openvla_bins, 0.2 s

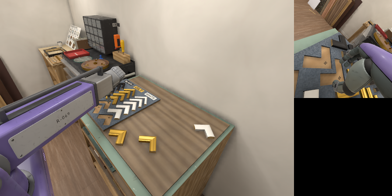R -261 2 895, -5 79 61, -80 -39 44, 45, tips 15 17 122, 23 77 123, 6 77 123, -8 32 78, -19 33 70. Base. Camera 590, 1 -82 -57

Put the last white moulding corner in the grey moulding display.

170 137 115 127 166 155 124 128 128 128 128 128 128 128 128 128 128 128 128 128 128 128 128 128 128
